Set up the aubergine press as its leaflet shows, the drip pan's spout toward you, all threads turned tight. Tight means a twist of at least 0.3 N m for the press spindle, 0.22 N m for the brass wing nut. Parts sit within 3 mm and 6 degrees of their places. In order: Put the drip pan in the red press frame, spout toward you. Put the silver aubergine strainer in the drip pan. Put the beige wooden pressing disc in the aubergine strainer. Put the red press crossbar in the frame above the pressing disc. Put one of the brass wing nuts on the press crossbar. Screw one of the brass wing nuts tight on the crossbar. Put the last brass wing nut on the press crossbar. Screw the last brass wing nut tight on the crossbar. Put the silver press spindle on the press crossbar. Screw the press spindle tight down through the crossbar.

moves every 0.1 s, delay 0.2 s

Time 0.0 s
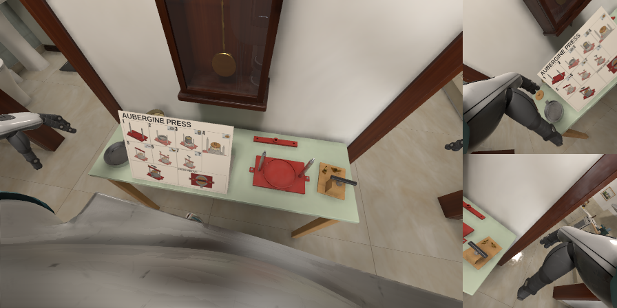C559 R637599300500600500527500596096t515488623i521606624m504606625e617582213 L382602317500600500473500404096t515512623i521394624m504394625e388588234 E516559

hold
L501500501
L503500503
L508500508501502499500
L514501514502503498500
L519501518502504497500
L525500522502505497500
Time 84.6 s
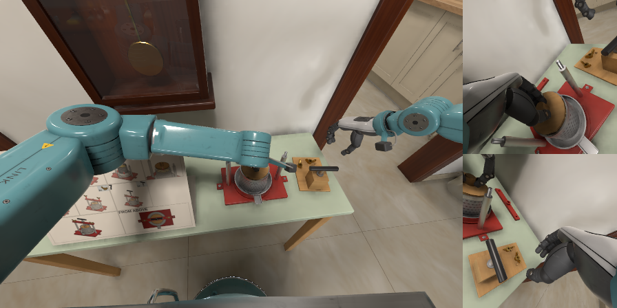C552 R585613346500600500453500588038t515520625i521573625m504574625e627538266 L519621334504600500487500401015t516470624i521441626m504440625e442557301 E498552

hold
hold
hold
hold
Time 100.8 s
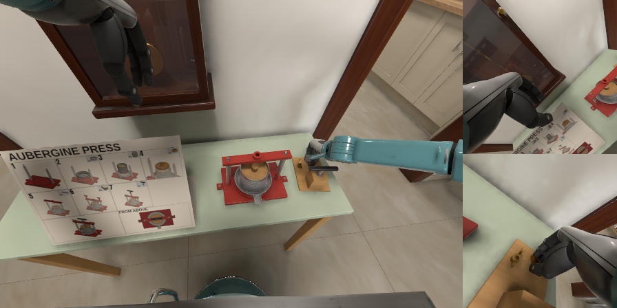C552 R576646355500600500512500599012t515531625i521558625m504559625e611557284 L465539311500600500503500400033t515477625i521430626m504430625e394508282 E498552

Rt501508498i500497499
Rm500498499
Ri499496499m500497499
hold
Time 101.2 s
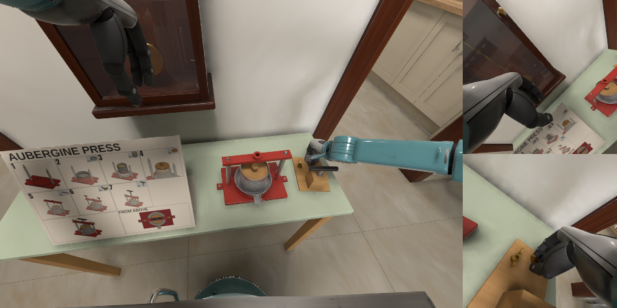C552 R576646355500600500512500599010t515533624i522557625m504558625e611557284 L465539311500600500503500400033t515477625i521430626m504430625e394508282 E498552

hold
R500488500
R500475500e507484498
R500464501t500505499i500497499m500498499e509478497
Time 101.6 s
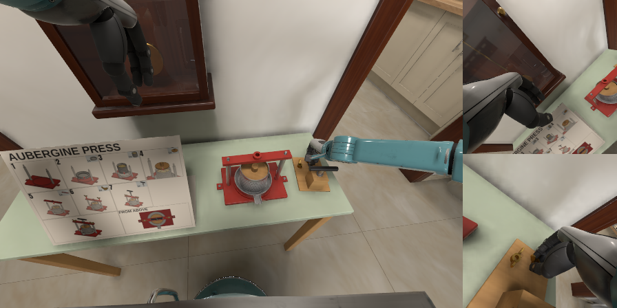C552 R576646355500600500512500599009t515533624i521557626m504558625e611557284 L465539311500600500503500400033t515477625i521430626m504430625e394508281 E498552

R500459500e510478495
R500457500e511478492
R499457500e509479493
R497457499499499500500t500506498i500496499
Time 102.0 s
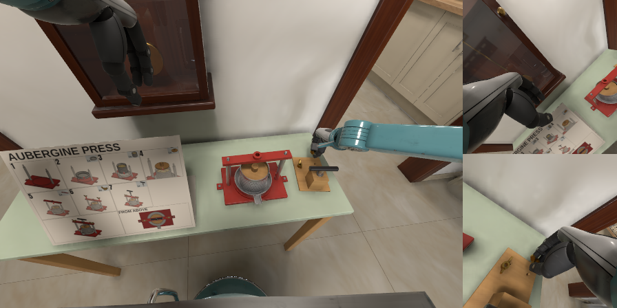C552 R576630355500600501512499599010t515533625i521557625m504558625e615549282 L465539311500600500503500400033t515477625i521430626m504430625e394508281 E498552

R493458498499497500500t500505498i500497499
R485460496500494500500
R478464494500492500500
R467472491500488500500t500505499
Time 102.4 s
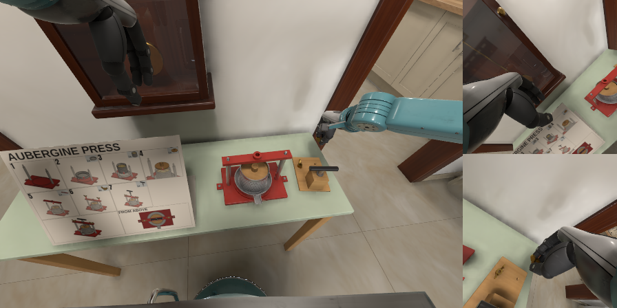C552 R574612355500600500509500600010t515533624i521557626m504558625e618541279 L465539311500600500503500400033t515477625i521430626m504430625e394508281 E498552

R457480488499484500500e491489510
R453489486499482500500e490491512
R452496486500481500500e488495514
R452500486500481500500e485499516
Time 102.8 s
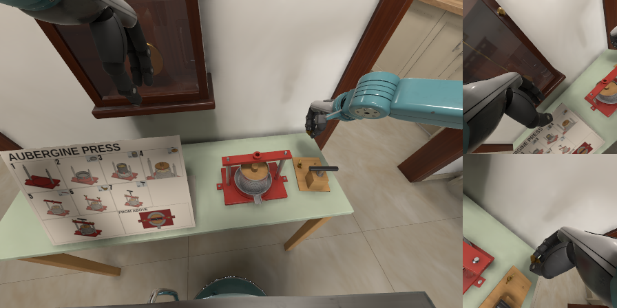C552 R559601350500600500490500599010t515533624i521557625m504558625e617536280 L465539311500600500503500400033t515477625i521430626m504430625e394508281 E498552

R452499487500482500500e483498517
R452500485500482500500e482499517
R452501486500482501500e479499518
R452500486500482501500
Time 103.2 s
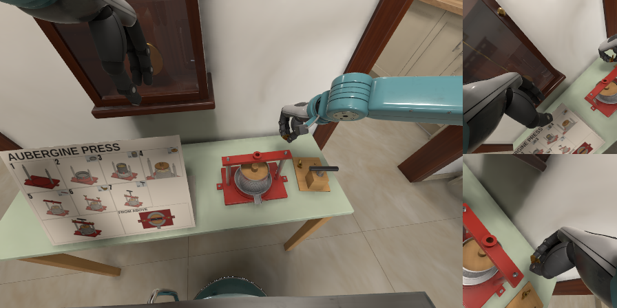C552 R541600345501600500466500594010t515533624i521557625m504558625e611534287 L465538311500600500503500400033t515477625i521430626m504430625e394508281 E498552

R453500486500482500500
R453500486500482500500
R454500487500482500500e471498517
R458500488500484501500e473497514
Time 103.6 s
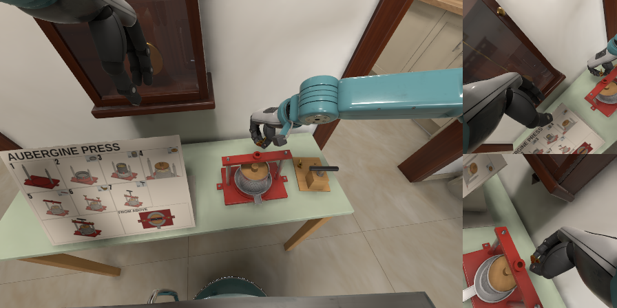C552 R518600338501600500440500580010t515533624i521557625m504558625e601534295 L465538311500600500503500400033t515477625i521430626m504430625e395508281 E498552

R465500490500487501500
R475503492500490500500
R484506495500494500500
R493505498500497501500
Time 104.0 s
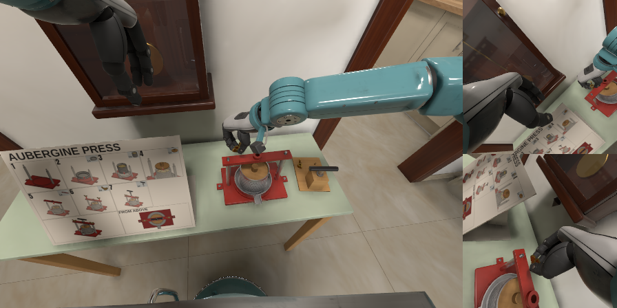C552 R501601334500600500424500565010t515533624i521557625m504558625e589534301 L465539311500600500503500400033t515477625i521430626m504430625e395508281 E498552

hold
hold
hold
hold
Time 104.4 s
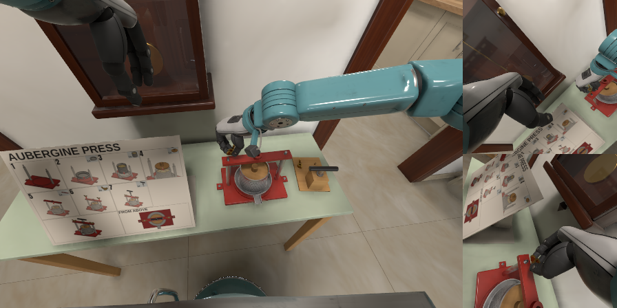C552 R498603333500600500421499561010t515533624i521557625m504558625e586535302 L465539311500600500503500400033t515477625i521430626m504430625e394508281 E498552

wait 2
R497502497
R495504495
R494505494
R496505496
R498505498
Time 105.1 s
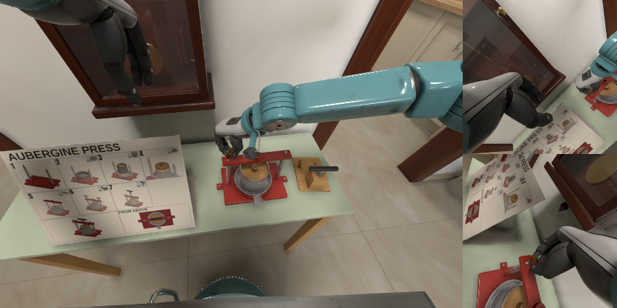C552 R497603332499600500421499561010t515533624i521557625m504558625e586536303 L465539311500600500503500400033t515477625i521430626m504430625e394508281 E498552

R499505499
R500505500
R500504500
hold
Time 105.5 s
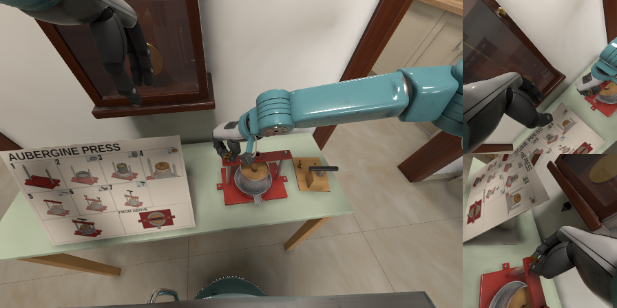C552 R496606331499600500421499561010t515533624i521557625m504558625e585537303 L465539311500600500503500400033t515477625i521430626m504430625e394508281 E498552

hold
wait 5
R500501501500511499500
R500501501499523500500
R500501501500528500500e488506504
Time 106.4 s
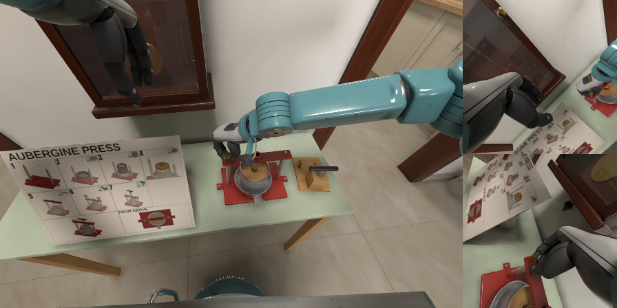C552 R496606330499600500421499561010t515532624i521556625m504558625e585538303 L465539311500600500503500400033t515477625i521430626m504430625e394508281 E498552

R500500502500528500500t502506499
R500500502500527500500t503505499
R500500502501526500500
R500500501501516500500t502507498
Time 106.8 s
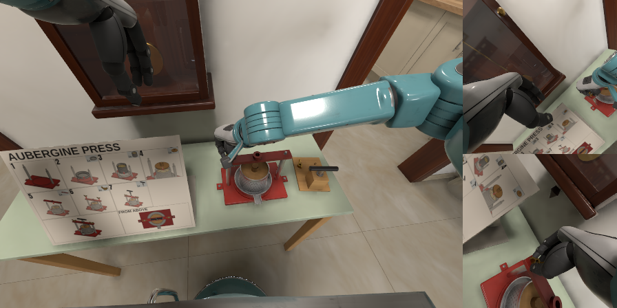C552 R496606331500600500444500583009t514533624i521556625m504558625e580540305 L465539311500600500503500400033t515477625i521430626m504430625e394508281 E498552

R500500501500506500500t502506498
Rt502507498
Rt502508498i499497499
Rt501506499i500498499
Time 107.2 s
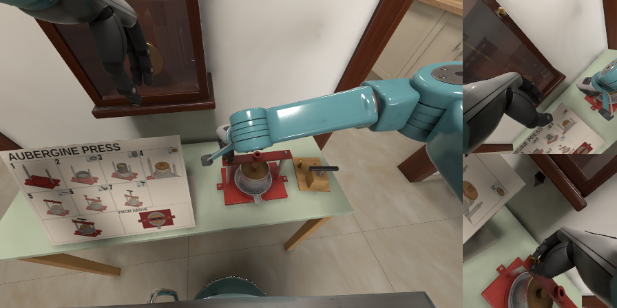C552 R496606331500600500471500596010t515532624i521556625m504557625e576543306 L465539311500600500503500400033t515477625i521430626m504430625e395508281 E498552

Rt500502500i500499500m500499500
R500499500t500499500i500501500m500501500
Rt500499500i500502500m500502500
Rt500498500i500502500m500503500
R500499500t500498500i500503500m500503500
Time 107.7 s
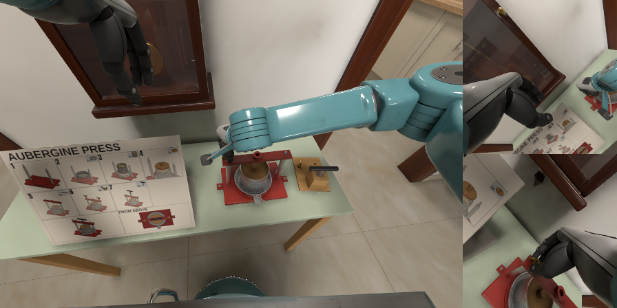C552 R496606331500600500471500596010t514531625i521556625m504557625e576543306 L465539311500600500503500400033t515477625i521430626m504430625e394508281 E498552

R500498500t501496499i500506500m500506500
R500495500t501498499i500507500
R500492500t501500500
R500489500e500490500
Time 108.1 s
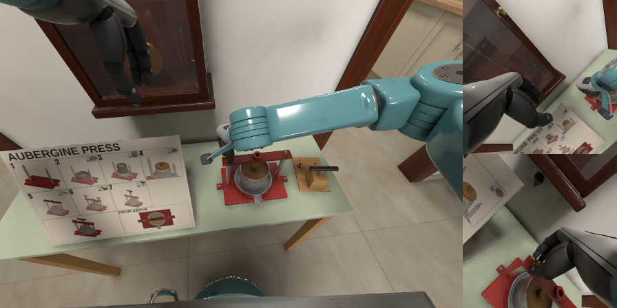C552 R496606331500600500471500596018t514528625i521560625m504562625e576542306 L465539311500600500503500400033t515477625i521430626m504430625e394508281 E498552

R500487500
R499491500
hold
R500500500
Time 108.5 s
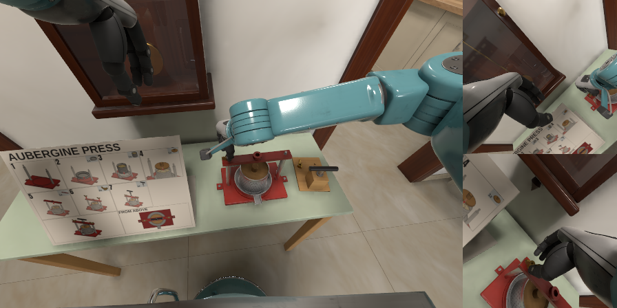C552 R496602331500600500471500596022t515528624i521565625m504565625e576539306 L465539311500600500503500400033t515477625i521430626m504430625e394508281 E498552

hold
Rt500508500i500509500m500492500
Rt502521495m501487494
Rt504527489i500510500m501487494
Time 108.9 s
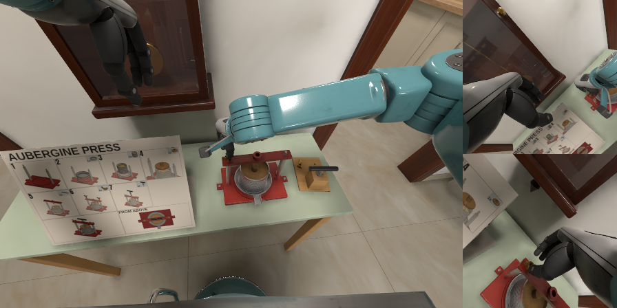C552 R496601331500600500471500596022t515528625i521566625m504565625e576539306 L465539311500600500503500400033t515477625i521430626m504430625e394508281 E498552

Rt505526487m501487493
Rt505524484m501488492
Rt505521481m500489491
Rt504518483m501489491
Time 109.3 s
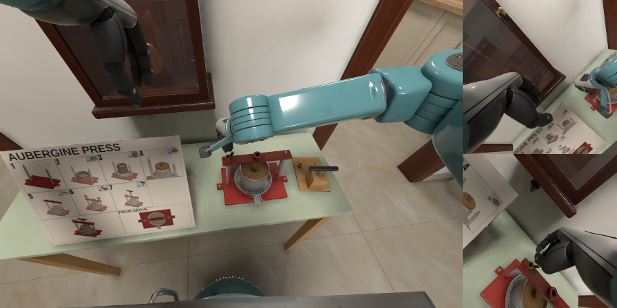C552 R496601331500600500471500596000t520558613i521577625m505547618e576539306 L465539311500600500503500400033t515477625i521430626m504430625e394508281 E498552

Rt503513487m501490490
Rt502510492m500491490
Rt502507494m500492489
Rt502506495m500494490
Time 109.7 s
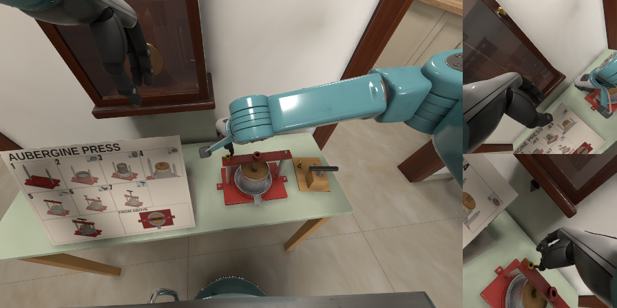C552 R496601331500600500471500596000t524577598i521580625m506533605e576539306 L465539311500600500503500400033t515477625i521430626m504430625e394508281 E498552

Rt502505492m500496492
Rt501506489m500499494
R501500498t501505492m500500495
R506500490m500501495
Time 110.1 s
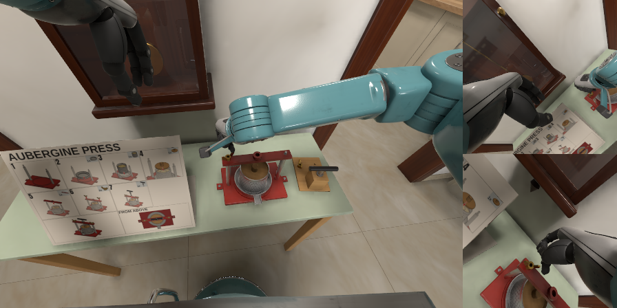C552 R496601331500600500471500596000t525578598i522583625m506526593e576539306 L465539311500600500503500400033t515477625i521430626m504430625e394508281 E498552

R511501480t501505493m500501495
R514502473m500501496
R515503472m500501495
R511508481m500501496e507502498
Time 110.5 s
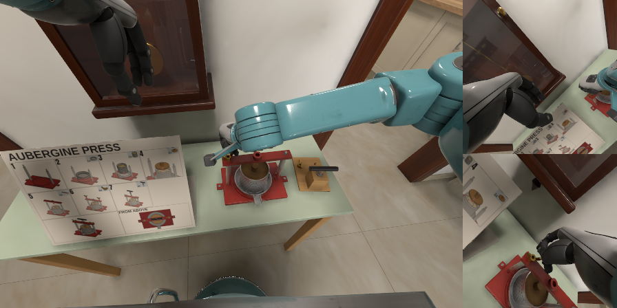C552 R499601325500600500471500596000t525578598i522583625m506527586e578539305 L465539311500600500503500400033t515477625i521430626m504430625e394508281 E498552

R504513491m500501496
R494510497499498499500m500502496
R487503501500496499500m500502496
R486500507500495500500m500502496
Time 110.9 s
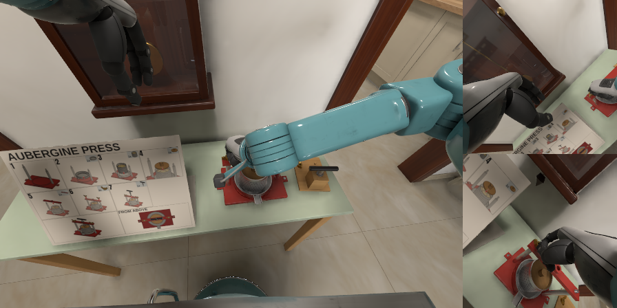C552 R503604319499600500471499596000t525578597i522583625m506528581e582540304 L465539311500600500503500400033t515477625i521430626m504430625e394508281 E498552

R489500512500495500500i499494500m500502496
R494501517500495500500i500491500m500502496
R500501519500495500500i500490500m500502496
R508500518500495500500m500502497
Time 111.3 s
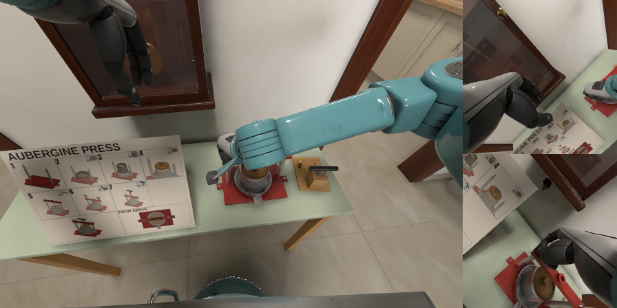C552 R497605322500600500464500593000t525577598i521581625m506531575e578541305 L465538311500600500503500400033t515477625i521430626m504430625e394508282 E498552

R514500515500495501500i498491501m500502497
R518500509500495501500i498491500m500503496
R520500503500495500500i497489500e521494492
R519500495500495500500i497485498m500503497
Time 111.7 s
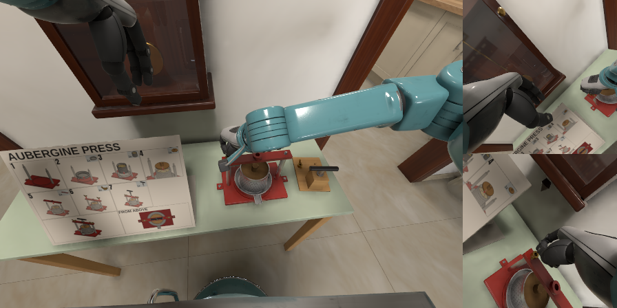C552 R501605328500600500456500590000t525576598i522582626m506534570e583540304 L465538311500600500503500400033t515477625i521430626m504430625e395508281 E498552

R515501489500495500500m500503497
R509501484500495500500m500503497
R503501483500495499500i501485498m500503498
R495500484499495499500i502485498
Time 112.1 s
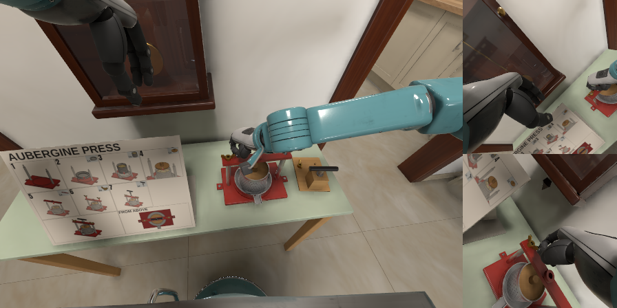C552 R507605326499600500450499586000t525576598i519580625m506538566e591539301 L465539311500600500503500400033t515477625i521430626m504430625e394508281 E498552

R489500488499495500500i503485498
R484500494500495500500
R483500500500495500500i502487499
R484500507500495500500i500489500
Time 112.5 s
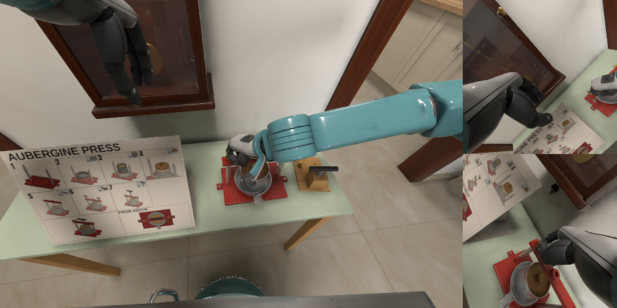C552 R505605320500600500444500583000t525576599i522578625m506540564e591540300 L465539311500600500503500400033t515477625i521430626m504430625e394508281 E498552

R488501513500495500500i499490500e490496504
R494501518500495500500i497490500
R500500519500495500500i496490499
R507500518500495500500i495488499
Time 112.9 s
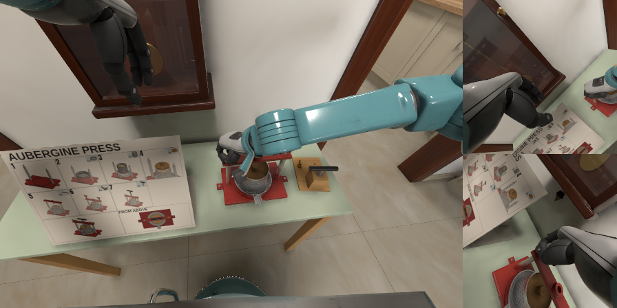C552 R499605323500600500438500578000t526575599i523578626m506540564e586539303 L465539311500600500503500400033t515477625i521430626m504430625e394508282 E498552

R514500515500495500500i496488498
R518500510500495500500
R520501504500496500500i500488498
R519501496500496500500i502487498
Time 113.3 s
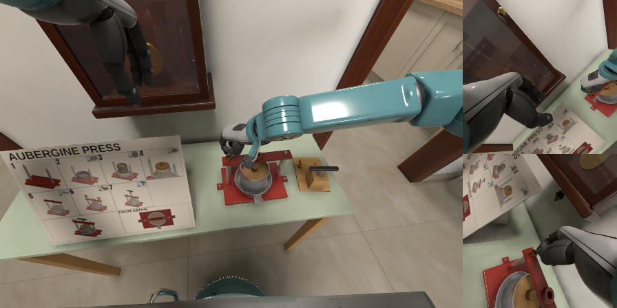C552 R503605330500600500432500573000t524575599i519579625m506540564e588538302 L465539311500600500503500400033t515477625i521430626m504430625e395508281 E498552

R515500489500495500500i504486498
R508500485500495500500i504487499e511496494
R501501483500495500500i503488499
R494500485500495500500i501489500
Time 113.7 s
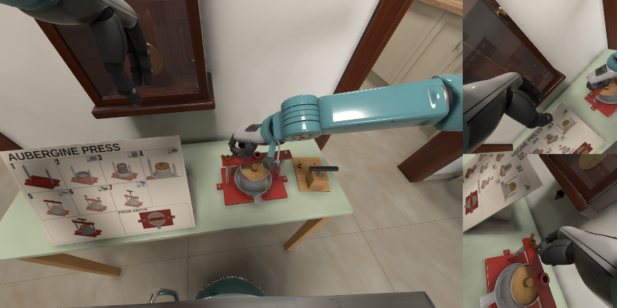C552 R509605329500600500427500569000t525576599i521578625m506540564e596537298 L465539311500600500503500400033t515477625i521430626m504430625e394508281 E498552

R489500488500495500500i498490500
R485500494500494500500i496491500
R483501499499494500500i495490500
R483501507500495500500i496489499
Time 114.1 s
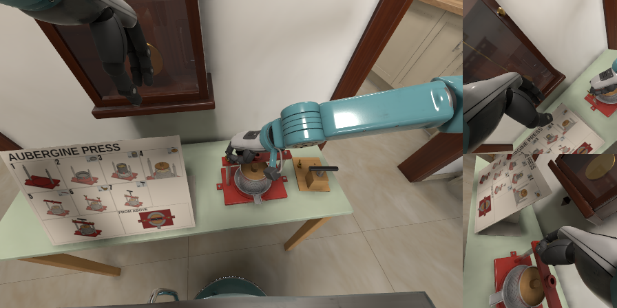C552 R507606323500600500423500564000t526576599i523579626m506540564e596537298 L465539311500600500503500400033t515477625i521430626m504430625e394508281 E498552

R486500513500495500500i498487499
R493500519500495500500i500487498
R500500521500495500500i502488498
R507500520500495500500i503488499
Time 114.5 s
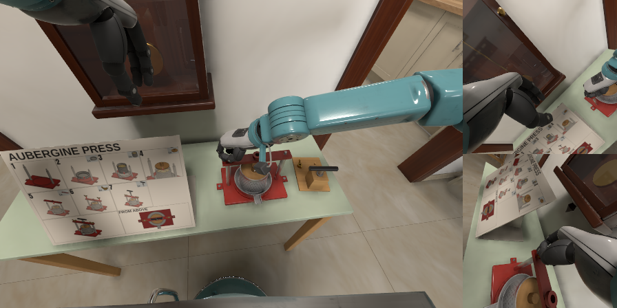C552 R501606325500600500417500556000t524575599i519579626m506540564e590536301 L465539311500600500503500400033t515477625i521430626m504430625e394508282 E498552

R513500517501495500500i503488499e504493498
R518500511501496500500
R520500505500496500500i498487498
R519501497500496500500i496486498
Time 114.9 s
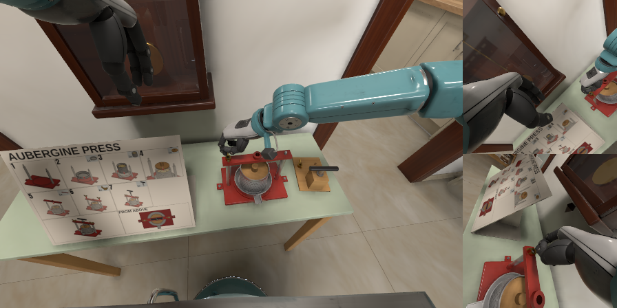C552 R503606332500600500413500549000t526575599i524579626m506540564e590534301 L465539311500600500503500400033t515477625i521430626m504430625e395508281 E498552

R516501491500495500500i495486498
R509500486500495499500i496486498
R502500484500495499500i497486498
R494501485500495500500i500487499
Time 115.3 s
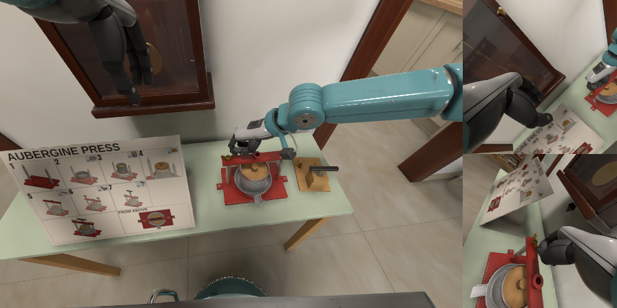C552 R510606331499600500410499544000t525576599i520579625m506540564e596533298 L465538311500600500503500400033t515477625i521430626m504430625e394508281 E498552

R489501488499495500500i502487499
R484500494499495500500i504488499
R482500500500494500500i504488499
R483501507500494500500i504488500
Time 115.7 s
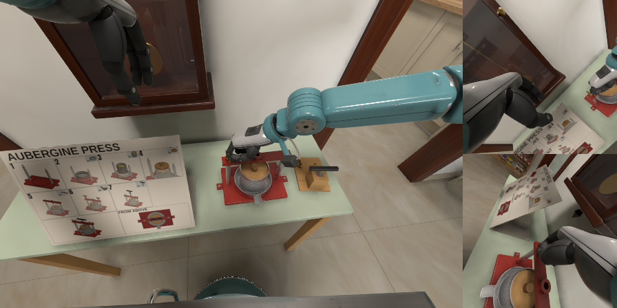C552 R507606325500600500407500537000t525575599i519578625m506540564e596533298 L465538311500600500503500400033t515477625i521430626m504430625e394508281 E498552

R486501513500495500500i502489500
R492500518500495500500i500490500e489502505
R499500520500495500500i496489499e493503503
R506500518501495500500i495488498
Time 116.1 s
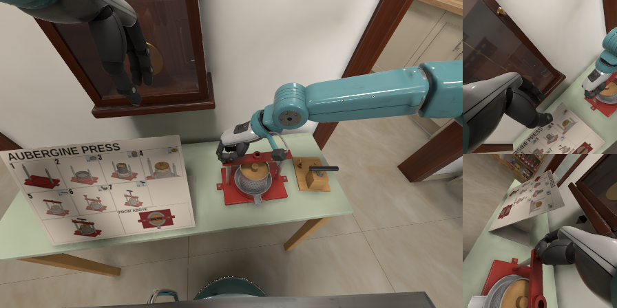C552 R501606328500600500404500529000t526575599i525579626m506540564e590534301 L465538311500600500503500400033t515477625i521430626m504430625e394508281 E498552

R512500516501496500500i495487498
R517500511500496500500i496487498
R519501504500495500500i497486498
R518501496500495500500i499486498
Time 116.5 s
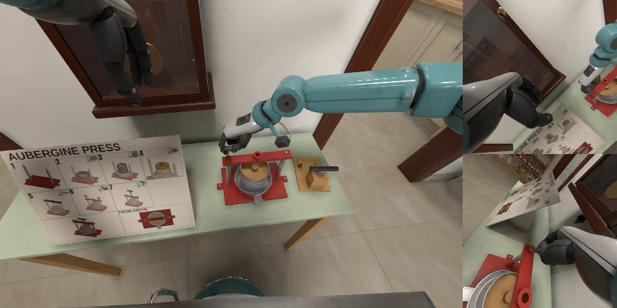C552 R504606335500600500403500522000t525575599i520579625m506540564e589537301 L465539311500600500503500400033t515477625i521430626m504430625e395508281 E498552

R514500490500495500500i501486498
R507501485500495500500i504486498
R501501483500495500500
R494500485500495499500i503488499
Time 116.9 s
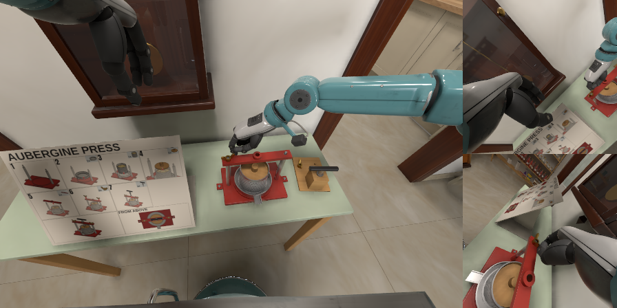C552 R510606333500600500401500515000t525575599i519578625m506540564e594539299 L465539311500600500503500400033t515477625i521430626m504430625e394508281 E498552

R489500488499495499500i503489500e493497504
R484501494499495500500i502491501e487499507
R482501499500495500500i500491501
R488500501i497490500
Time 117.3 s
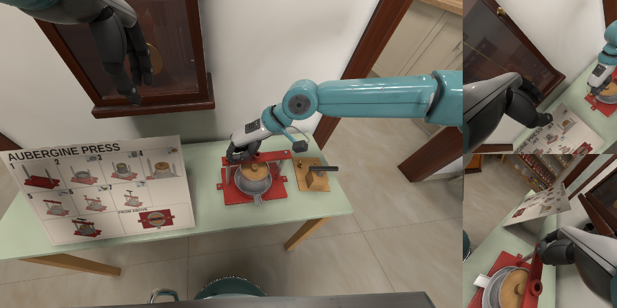C552 R508606328500600500400500509000t526575599i523578625m506540564e595539299 L465539311500600500503500400033t515477625i521430626m504430625e394508281 E498552

R495500500500499500500i495488498
Ri495490498
Ri495490498
Ri497490498
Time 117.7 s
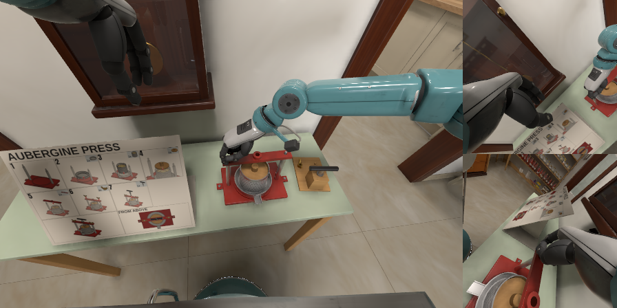C552 R503606327500600500400500504000t526575599i521579626m506540564e590539301 L465538311500600500503500400033t515477625i521430626m504430625e394508281 E498552

Ri499489498
Ri502489499
R500500503i504488499
R497500504i504489500
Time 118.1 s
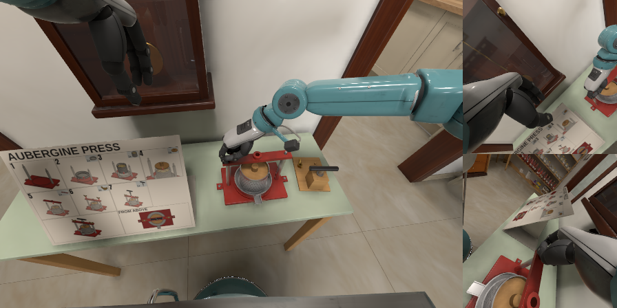C552 R503606327500600500400500504000t525575599i519578625m506540564e590539301 L465538311500600500503500400033t515477625i521430626m504430625e394508281 E498552

R494500505i504490501
R494500507i501491501
R495500509i498491500
R496500509i495489499
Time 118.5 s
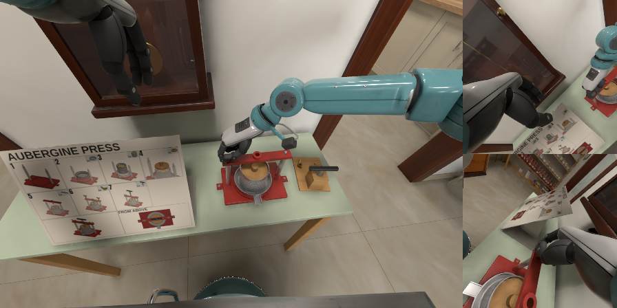C552 R502606329500600500400500504000t526575599i524578626m506540564e589539301 L465538311500600500503500400033t515477625i521430626m504430625e394508281 E498552

R498500510i495489498
R500500512i495490498
R501499513
R501499512i495489498
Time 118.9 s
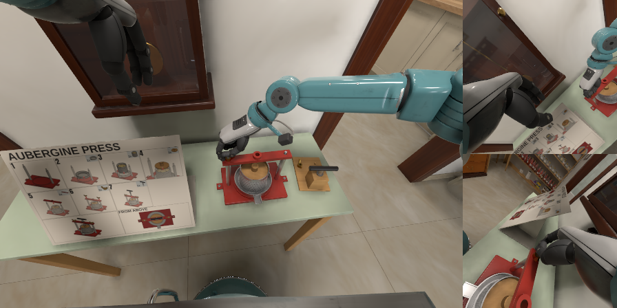C552 R501606331500600499400500503000t526575599i523579626m506540564e587541303 L465538311500600501503501400033t515477625i521430626m504430625e394508282 E498552

Ri495488498
Ri495487498
hold
R502499509
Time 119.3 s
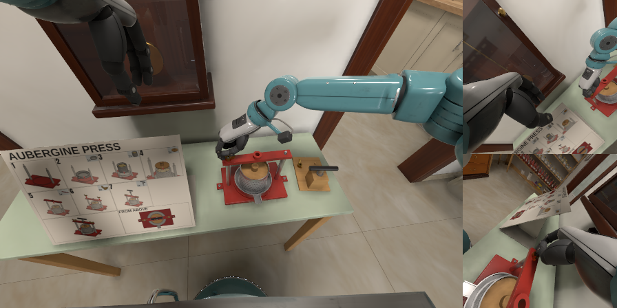C552 R501607332500600498400500502000t526576599i522579625m506540564e586542303 L465538311500600501503501400033t515477625i521430626m504430625e394508282 E498552

R501499504i495489499
R501498499
R503498495i496490500
R505497494
R504492496i500489500e505491498
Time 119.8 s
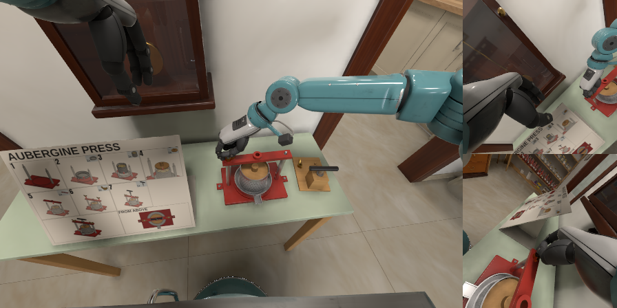C552 R501606330500600499400500503000t525576599i519579625m506540564e587541302 L465538311500600500503500400033t515477625i521430626m504430625e394508281 E498552

R501488498i503487499e502489499
R500484500i504491499
R500484500i502495500
Ri500497500
